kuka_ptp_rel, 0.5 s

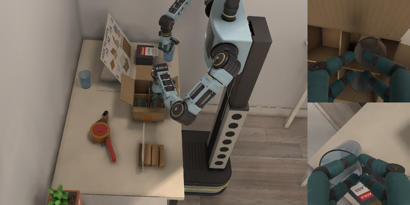R joints 32 78 -70 127 57 -75 3, 290 -309 172, -8 -9 -99, 62 77 -11, 0, tips 18 -10 130, 19 7 130, -19 8 130, -19 -7 130. L joints 40 32 -78 111 45 -83 -6, 343 50 154, 3 -9 -100, -16 98 -10, 10, tips 18 13 130, 19 -13 131, -19 -13 131, -19 13 131. Torso joints 857. Base. Camera 412 1319 1609, -3 -64 -77, -100 -2 6

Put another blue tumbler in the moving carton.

R: PTP_REL {A1 9.38, A2 -12.92, A3 4.17, A4 5.20, A5 9.96, A6 -16.76, A7 2.19}
R: GRIP(0.0)
R: SET_ring({ring_x 0.0, ring_y 1.0, ring_z -0.5})
L: PTP_REL {A1 -9.87, A2 12.98, A3 9.23, A4 6.83, A5 -2.33, A6 20.19, A7 17.61}
L: GRIP(12.3)
L: SET_thumb({thumb_x 0.0, thumb_y 0.4, thumb_z 1.0})
L: SET_middle({middle_x 0.0, middle_y -1.0, middle_z 0.3})
SET_torso({t1 1.0})
